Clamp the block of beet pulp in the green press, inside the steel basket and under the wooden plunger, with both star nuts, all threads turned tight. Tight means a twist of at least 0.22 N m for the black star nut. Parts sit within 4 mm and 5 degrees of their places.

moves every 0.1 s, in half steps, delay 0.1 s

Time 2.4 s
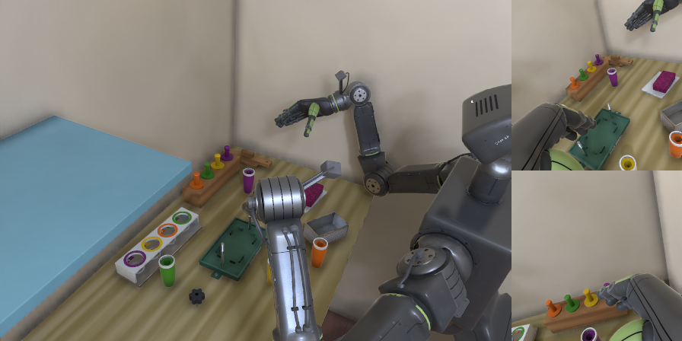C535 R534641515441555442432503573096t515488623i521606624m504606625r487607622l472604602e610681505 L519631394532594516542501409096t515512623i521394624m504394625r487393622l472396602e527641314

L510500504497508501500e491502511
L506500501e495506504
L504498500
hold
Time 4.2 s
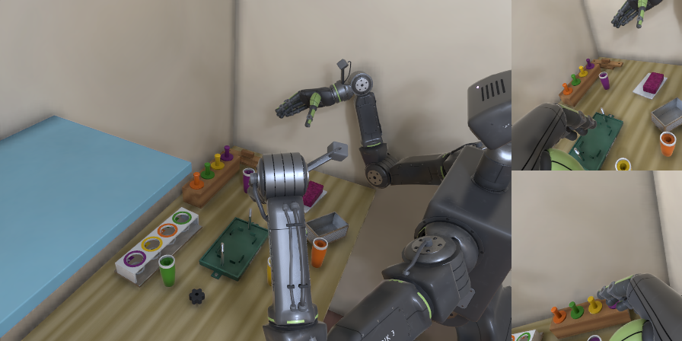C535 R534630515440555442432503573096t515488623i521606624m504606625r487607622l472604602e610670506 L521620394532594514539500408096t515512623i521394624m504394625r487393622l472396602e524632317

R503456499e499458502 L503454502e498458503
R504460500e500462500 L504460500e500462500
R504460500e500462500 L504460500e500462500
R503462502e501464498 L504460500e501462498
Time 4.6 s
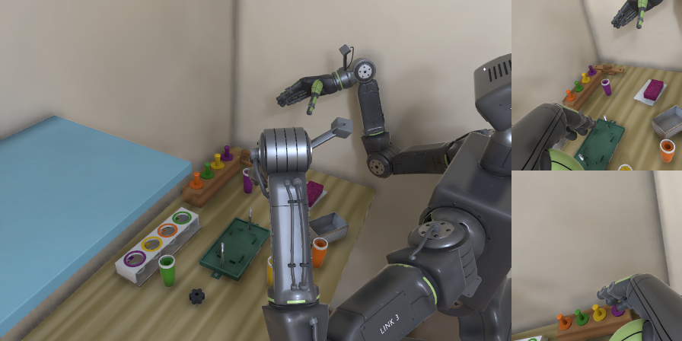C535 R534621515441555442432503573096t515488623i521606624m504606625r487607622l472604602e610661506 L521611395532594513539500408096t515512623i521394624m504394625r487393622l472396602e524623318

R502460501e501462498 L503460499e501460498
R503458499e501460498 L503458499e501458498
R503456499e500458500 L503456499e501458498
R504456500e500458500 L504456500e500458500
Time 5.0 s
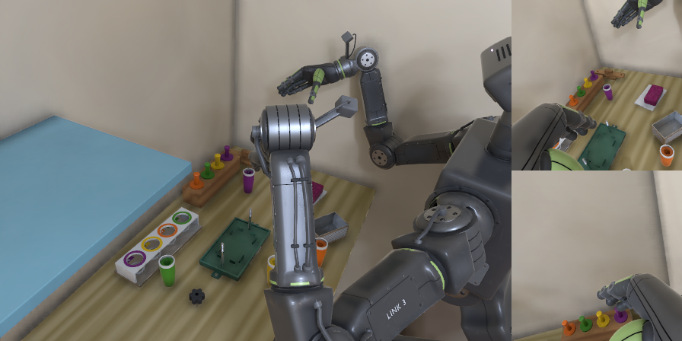C535 R534612515441555442432503573096t515488623i521606624m504606625r487607622l472604602e610652506 L521602394532594513539500408096t515512623i521394624m504394625r487393622l472396602e524614317

R504458500e500460500 L503456502e500458500
R504460500e501462498 L503460502e500460500
R502462501e503462499 L503462499e503460495
R502468501e505468496 L504468500e510458487
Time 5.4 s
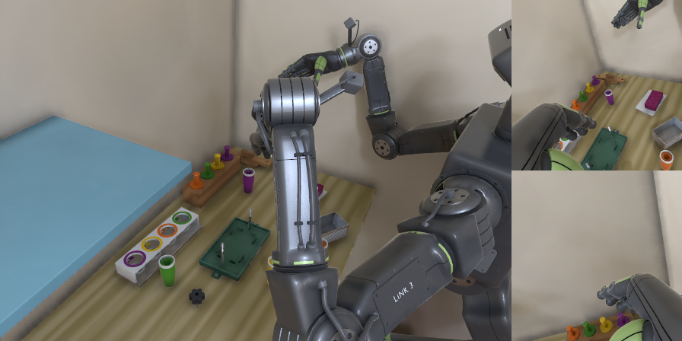C535 R534603515440555442432503573096t515488623i521606624m504606625r487607622l472604602e610644506 L521593395532594513539500408096t515512623i521394624m504394625r487393622l472396602e524605317

R504482500e505480496 L504480500e509470489
R504492500
hold
hold
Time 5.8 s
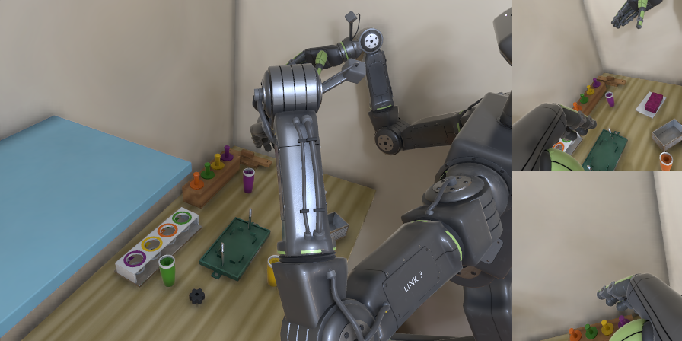C535 R534601515441555442432503573096t515488623i521606624m504606625r487607622l472604602e611641505 L521591395532594513539500408096t515512623i521394624m504394625r487393622l472396602e526601315

hold
hold
L509506508499500502500t500499500i500501500r500504500l500503501
L516520519497500501500t500492502i500504501m500502500
L526540537496500500500t500497501i500503501m500504500l500502501
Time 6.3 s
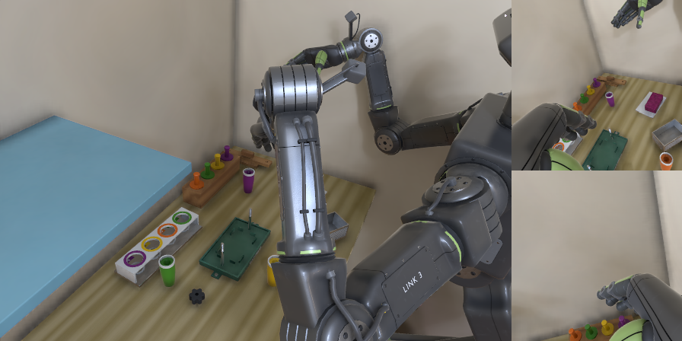C535 R534601515441555442432503573096t515488623i521606624m504606625r487607622l472604602e610641505 L522593396531594513539500408096t515511623i521395625m504394625r488395622l472398603e525602316

L535558554494498501500
L542564566494498501500
L547562569496500500500
L549562570496500500500
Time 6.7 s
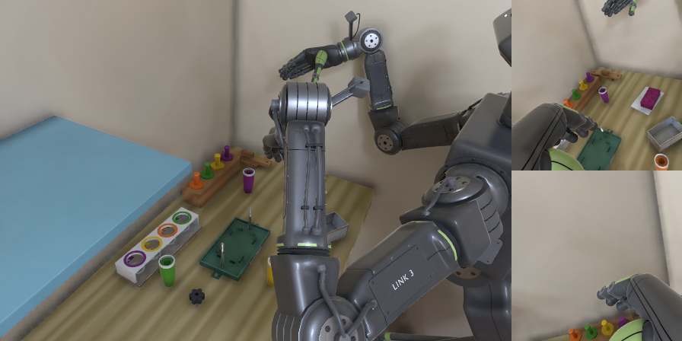C535 R534601515441555442432503573096t515488623i521606624m504606625r487607622l472604602e610641505 L529606408531595509539496408096t515509624i521398625m504398625r488397622l472398604e521608323

L546560570496498502500
L546558570496498502500
L549560570496498502500
L549562570499496502500
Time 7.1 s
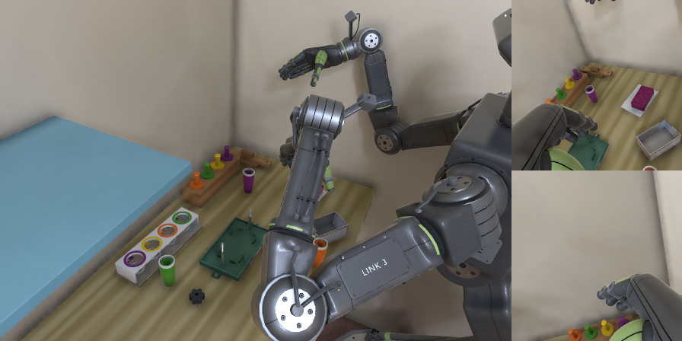C535 R534601515441555442432503573096t515488623i521606624m504606625r487607622l472604602e610641505 L539620423531595506540492409096t515509624i521398625m504398625r487397622l472398604e514616340

L547562569502496504500
L546564566504496505500
L546566563507494507500
L543570559509494508500
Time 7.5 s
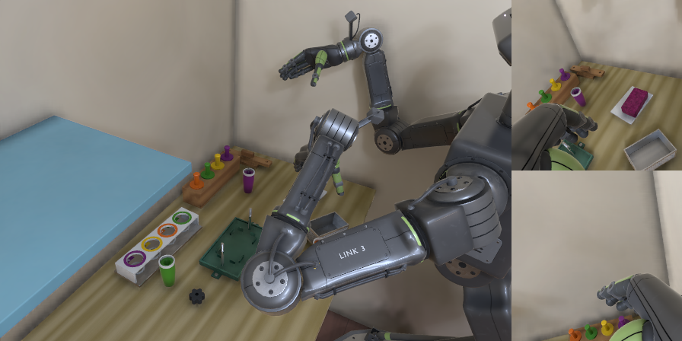C535 R534601515441555442432503573096t515488623i521606624m504606625r487607622l472604602e610641505 L548634438528596508543495410096t515509624i521398625m504398625r487397622l472398604e513626356

L540572557511494509500
L537578551513492510500
L535584547513492510500
L530588539513492510500
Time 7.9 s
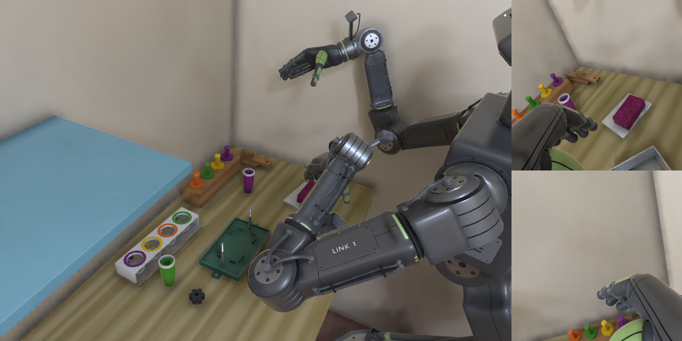C535 R534601516441555442432503573096t515488623i521606624m504606625r487607622l472604602e610641505 L557651451521596517548505412096t515509624i521398625m504398625r487397622l472398604e520641364

L524590534513492510500
L519590526513492510500e543552484
L513584517511494509500
L506562509507496507500
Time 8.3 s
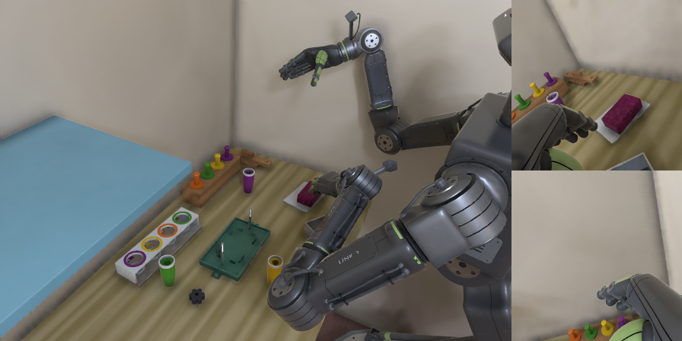C535 R534601516441555442432503573096t515488623i521606624m504606625r487607622l472604602e610641505 L562671458513596526552516416096t515509624i521398625m504398625r487397622l472398604e529652362

L503536502506496506500
L501516498
L501504498
hold
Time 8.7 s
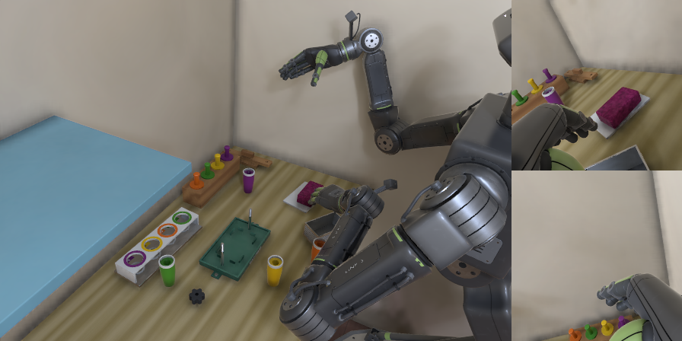C535 R534601516441555442432503573096t515488623i521606624m504606625r487607622l472604602e610641505 L562678459510595529553520417096t515509624i521398625m504398625r487397622l472398604e532655360

hold
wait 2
L499496497
hold
L499498497
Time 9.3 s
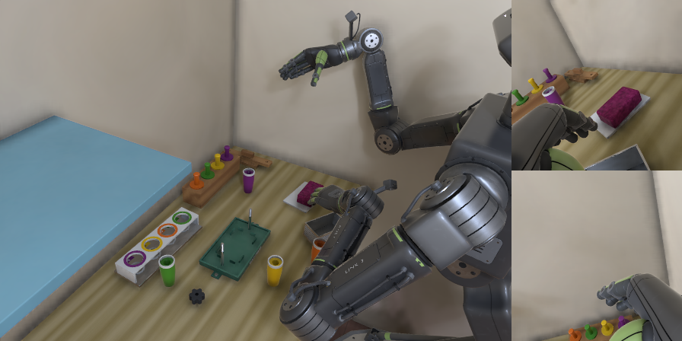C535 R534601516441555442432503573096t515488623i521606624m504606625r487607622l472604602e610641505 L562678459510595529553520418096t515509624i521398625m504398625r487397622l472398604e532655360

hold
hold
L499508502
L498518503
L497532505
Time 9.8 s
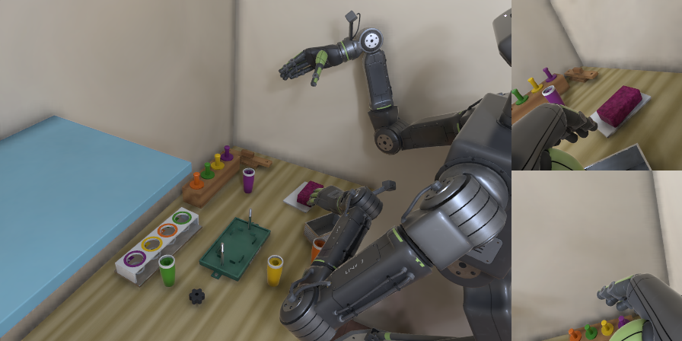C535 R534601516441555442432503573096t515488623i521606624m504606625r487607622l472604602e610641505 L561680460510595529553520418096t515509624i521398625m504398625r487397622l472398604e532655359

L497542505
L500546504
L502542501
L501530498e505502496
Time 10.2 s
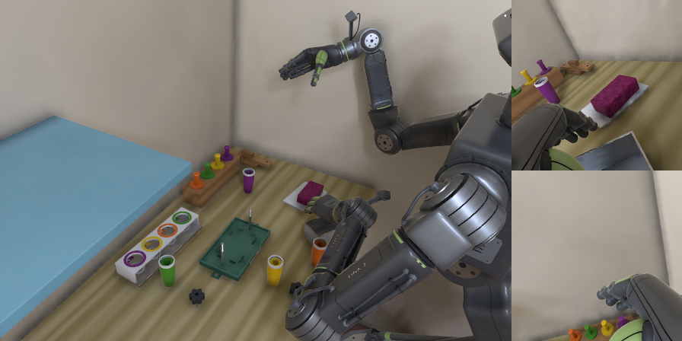C535 R534601516441555442432503573096t515488623i521606624m504606625r487607622l472604602e610641505 L561690461510595529553520417096t515509624i521398625m504398625r487397622l472398604e535657357

L501516498
L500506500
hold
L501498498
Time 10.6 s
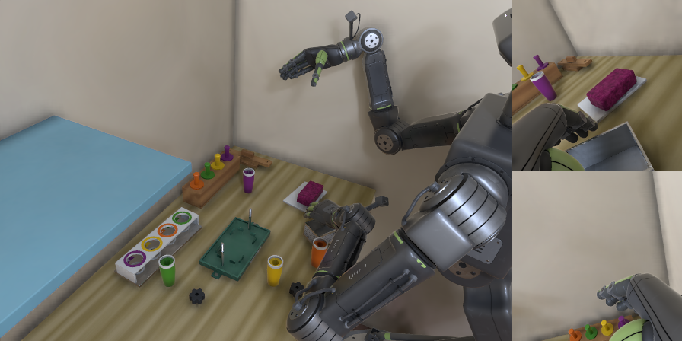C535 R534601516441555442432503573096t515488623i521606624m504606625r487607622l472604602e610641505 L561693461510595529553520417096t515509624i521398625m504398625r487397622l472398604e535657357

hold
Lt500495500i500505500m500505500r500505500
hold
Lt500495500i500504500m500505500r500505500
Lt500496500i500504500m500505500r500505500
Lt500495500i500504500m500505500r500505500
Lt500495500i500504500m500505500r500505500
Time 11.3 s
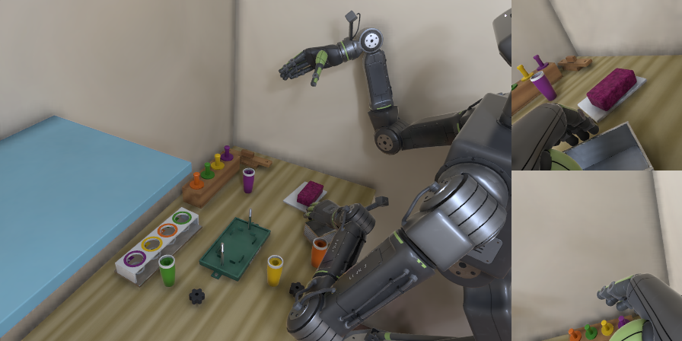C535 R534601516441555442432503573096t515488623i521606624m504606625r487607622l472604602e610641505 L561693461510595529553520417083t515503624i521404626m504404625r488403622l472398604e535657357

Lt500495500i500504500m500505500r500505500l500497499
Lt500495500i500504500m500505500r500505500
Lt500495500i500504500m500505500r500505500
Lt500495500i500504500m500505500r500505500
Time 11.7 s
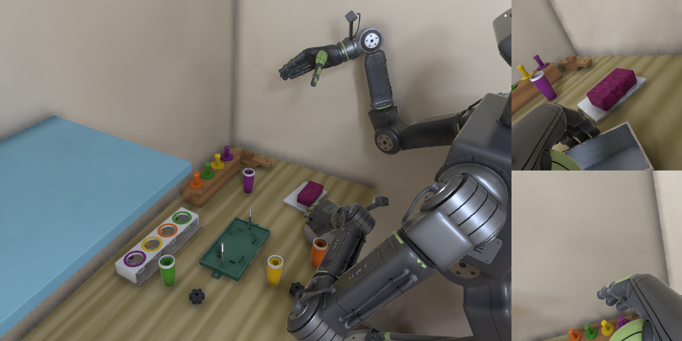C535 R534601516441555442432503573096t515488623i521606624m504606625r487607622l472604602e610641505 L561693461510595529553520417070t515495624i521410626m504411625r488411621l472397603e535657357

Lt500496500i500504500m500505500r500505500
Lt500501500i500504500m499500500r499500500
Li500504500m500499500r500499500
Lt500495500i500501500m500502500r500501500l500501501
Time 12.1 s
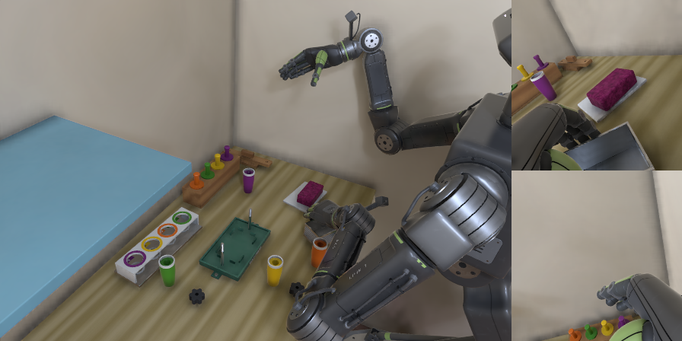C535 R534601516441555442432503573096t515488623i521606624m504606625r487607622l472604602e610641505 L561693461510595529553520417065t516494624i521414626m504414625r487414622l472397603e535657357

Lt500481499i500507500m500505499
Lt501470496i500513499m500508499r500504500
Lt502468496i500515499m500509499r500504500
Lt501469495i500517499m501511499r500505500
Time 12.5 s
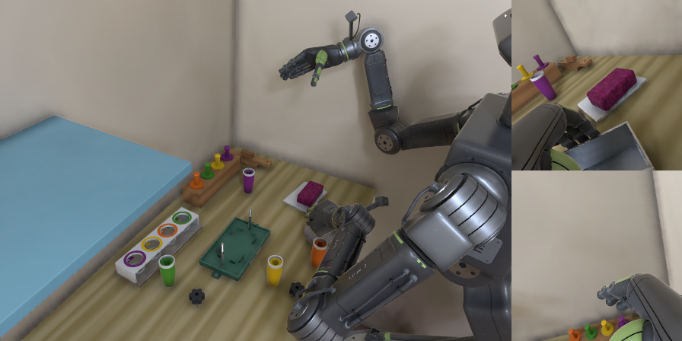C535 R534601516441555442432503573096t515488623i521606624m504606625r487607622l472604602e610641505 L561693461510595529553520417062t516491624i521414626m504414625r487413622l472398604e535657357

Lt501469495
Li500518498
Lm500511498
L501496498
L501486498
L500472500
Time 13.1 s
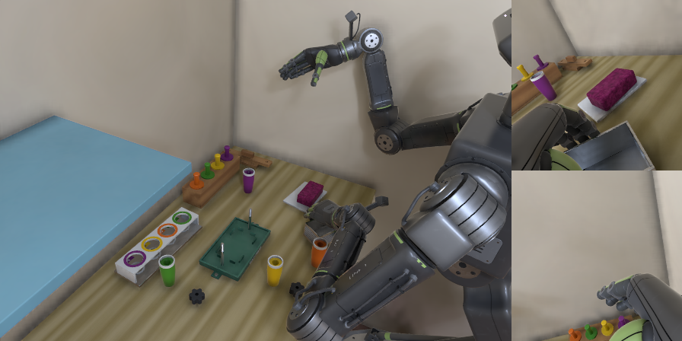C535 R534601516441555442432503573096t515488623i521606624m504606625r487607622l472604602e610641505 L561693461510595529553520417061t516491625i521415625m504415625r487414622l472398604e535657357

L494448510500494500500
L485430521500490500500
L475426536500488500500
L468434548500488500500e480486567
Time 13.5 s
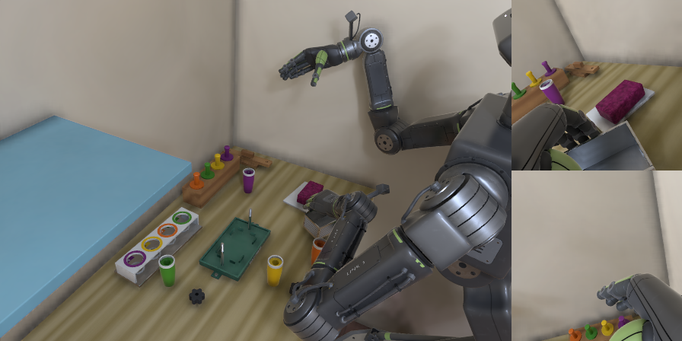C535 R534601515441555442432503573096t515488623i521606624m504606625r487607622l472604602e610641505 L558681464508595530557520420061t516492625i521415625m504415625r487414622l472398604e533656365

L464440555500488500500e480482570
L461446556499486502500e486480569
L464448551501486503500e490480562
L468452544502490501500
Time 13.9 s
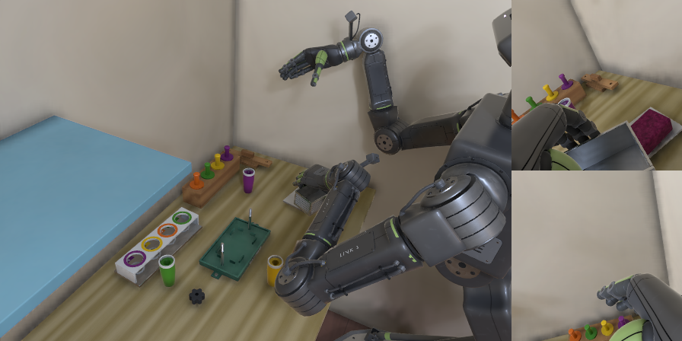C535 R534601516441555442432503573096t515488623i521606624m504606625r487607622l472604602e610641505 L551670475506595530564519425061t516492625i521415625m504415625r487414622l472398604e530653376

L477464530500492500500
L487476518
L496488507502498501500
L500494500
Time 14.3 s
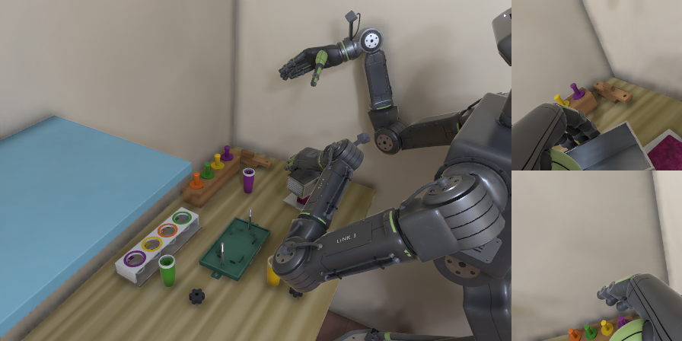C535 R534601516440555442432503573096t515488623i521606624m504606625r487607622l472604602e610641505 L545662483504595530568520429061t516492625i521415625m504415625r487414622l472398604e529649386

hold
hold
hold
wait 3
B501503504
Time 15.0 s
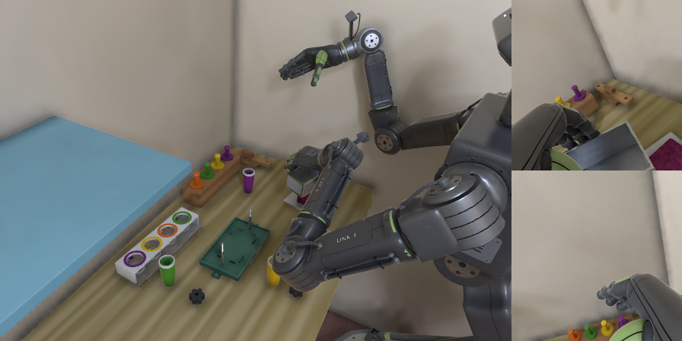C535 R534601516441555442432503573096t515488623i521606624m504606625r487607622l472604602e610641505 L545662483504595531568520430061t516492625i521415625m504415625r487414622l472398604e529650385

B504513514
L498498496 B507527528
B511540542
Lt500468494i499516498r501505500 B513550553
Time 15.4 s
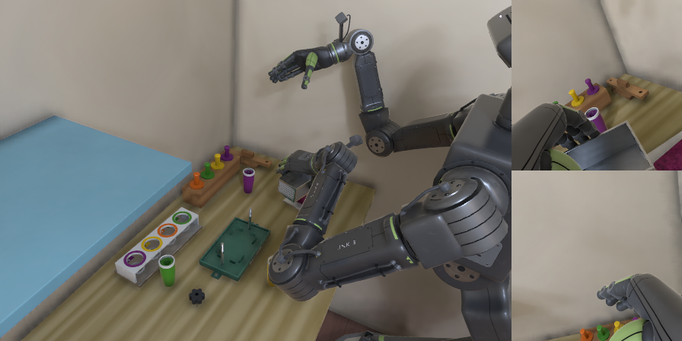C535 R519601503445555437426503567096t515488623i521606624m504606625r487607622l472604602e594641497 L532662470501595531573520435061t516492625i521415625m504415625r487414622l472398604e522649370

B514557559
B514558560
L509494501500500500500 B513555558
B512548551
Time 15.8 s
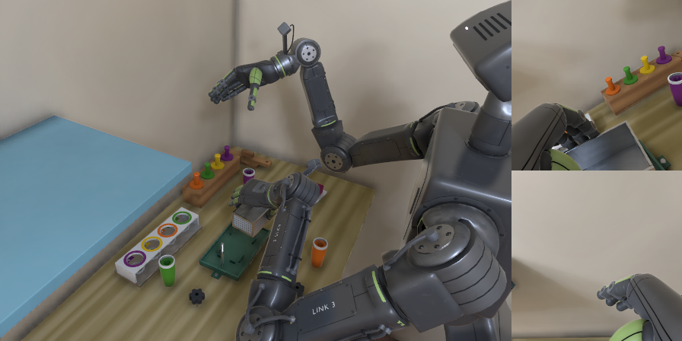C535 R482601463458556428415503553096t515488623i521606624m504606625r487607622l472604602e559641473 L501663434496595531584520450061t516491625i520415625m504415625r488415622l472398604e511650336

B510538541
B506525528
B503512513
hold
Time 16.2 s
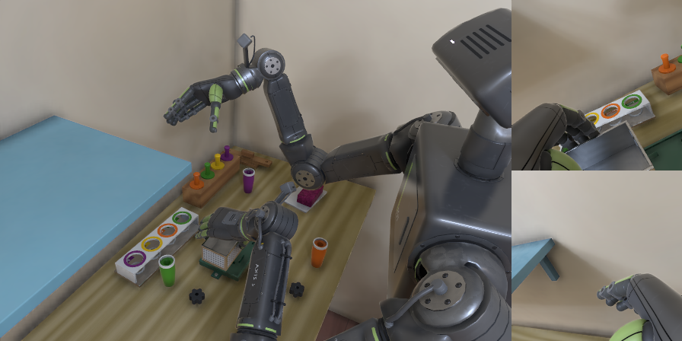C535 R468601441464556425411503545096t515488623i521606624m504606625r487607622l472604602e543641459 L489662414493595531588520457061t516491625i520415625m504415625r488415622l472398604e508650319

hold
hold
hold
hold
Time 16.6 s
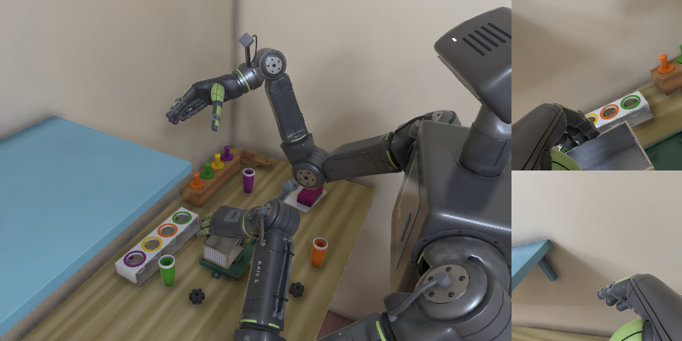C535 R469601444464555425411503545096t515488623i521606624m504606625r487607622l472604602e544641459 L490662416493595530588520457061t516491625i520415625m504415625r488415622l472398604e508650319

hold
hold
hold
R511506509503500499500t500503501i500497501m500496500r500497500l500498501e514502520 L503484499t499468494m501510499
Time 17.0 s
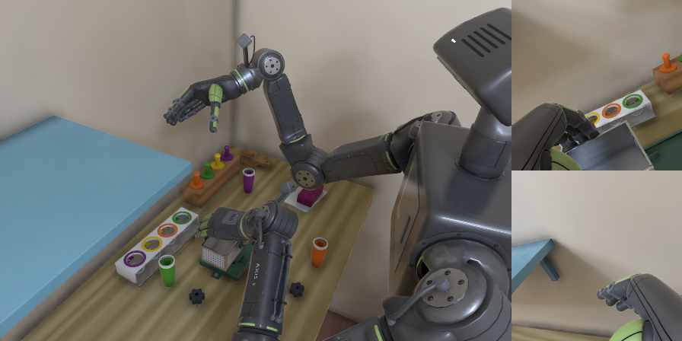C535 R468601443464555425411503545096t515488623i521606624m504606625r487607622l472604602e543641459 L490662415493595530588520457061t516491625i520415625m504415625r488415622l472398604e508650319

R518516520508502498500t500512501i500488501m500488500r500488500l500491505e528504538 L502472504
R533532539514502497500m500488500r500488500l500492504e541512544 L508468533498500499500
R546546554518502494500t500511500i500489500m500489500r500489500l500493503 L514472565
R555554564520502494500t500507501i500498500m500498500l501495502 L518484586498498499500
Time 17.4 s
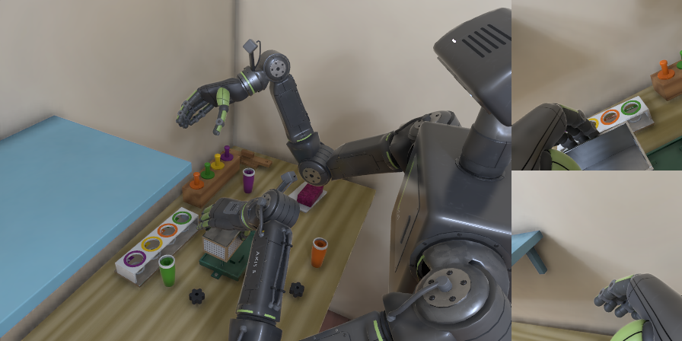C535 R475608451465563431412501547078t515500624i521593625m504594625r488594622l472594607e552644468 L491657423494595529588519457061t515492624i521415625m504415625r488414622l472398604e506647328

R557556563523504493500t500503500i500497500m500497500 L517500590498498499500
R560558558524504491500t500509500i500496500m500498500 L518518586e515490579
R561558554524502491500t500500499i500499500 L516530578500500500500e508482564
R562558552523502493500t500505500i500497500m500497500 L512554550e504490531
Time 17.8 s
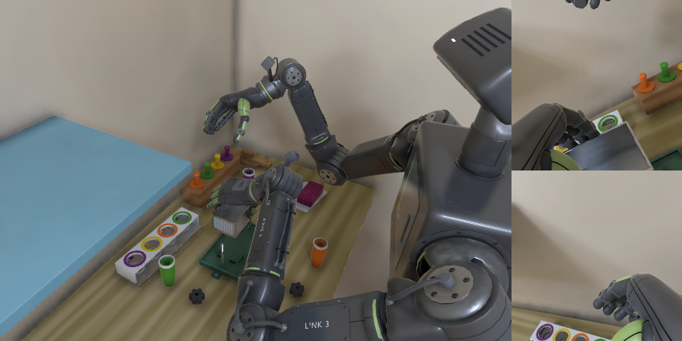C535 R486620464466575442413498549068t515507625i521589626m504591625r488591622l473591609e563648473 L495660440495596528589517457061t515492624i521415625m504415625r488414622l472398604e508646342

R565560551523502493500t500496500i500501500m500499500 L505576522e510510504
R567560548523502493500 L501584503e518526490
R566560545523504493500m500501500 L502576497e519526488
R569560545523504493500 L502554497
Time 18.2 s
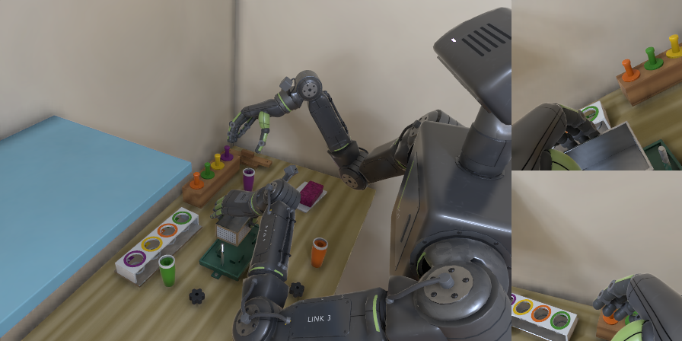C535 R502636477470586459414494551070t515504625i521590626m504590625r488591622l473591609e586655477 L496678445495596528589517458061t515492624i521415625m504415625r488414622l472398604e512648345

R570562543523502493500 L502532497
R572562539521502492500 L500512496t501468495i500516499r500504499
R573562538521504492500e584520474
R574562536523504493500e583520464
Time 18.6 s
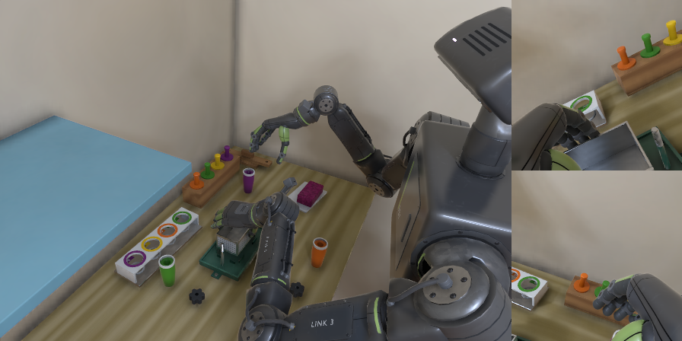C535 R518651487474593475415490551071t515504625i521590626m504590625r488591622l473591609e605660473 L496683445494596528589518457061t515492625i521415625m504415625r488414621l472398604e513650344

R573562533523502493500
R576562530521502492500 L501496498
R577562528521504492500
R578562529521504492500
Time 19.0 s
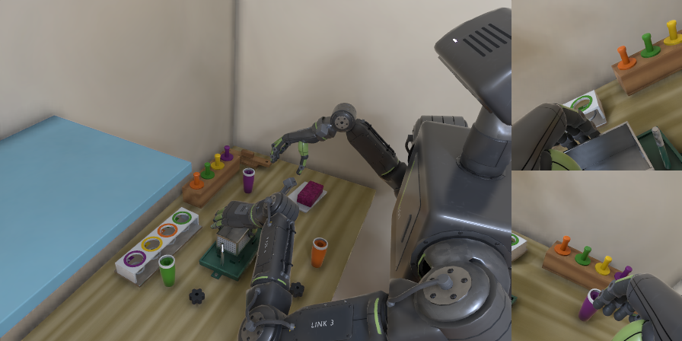C535 R535665495479597491415486551071t515504625i521590626m504590625r488591622l473591609e624663463 L496683445495596528589518457061t515492625i521415625m504415625r488414621l472398604e513650344

R578562527520502494500
R574558522520502494500
R567552517518504494500 Lt502468495r500505500
R548536513512502496500
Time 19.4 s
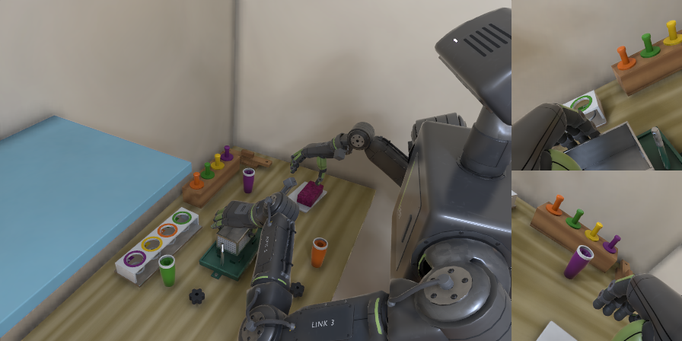C535 R551678501483598506416483551071t515504625i521590626m504590625r488591622l473591609e639662449 L496683445495596528589518457061t515492625i521415625m504415625r488414621l472398604e513650344

R529522506508500498500
R513508501
R506502499
hold
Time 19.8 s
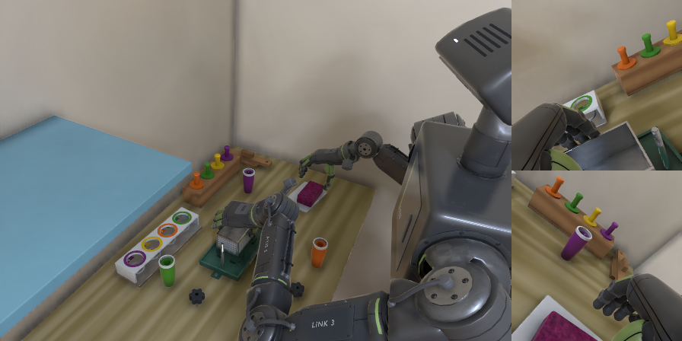C535 R555681502484598510416482550071t515504625i521590626m504590625r488591622l473591609e642661445 L496683445494596528589518458061t516492625i521415625m504415625r487415621l472398604e513650344

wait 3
R498496496
R498494496
hold
hold
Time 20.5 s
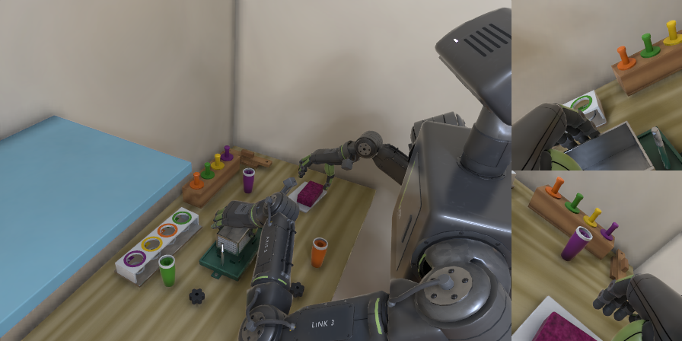C535 R555681502484598509416482550071t515504625i521590626m504590625r488591622l473591609e642661445 L496683445494596528589518457061t516492625i521415625m504415625r487415621l472398604e513650344

hold
R498508499497502493500 L499500497
R494522501492502486500 L499506497
R493534503488502481500 L499516497500498500500
R493542503488502478500 L499522497
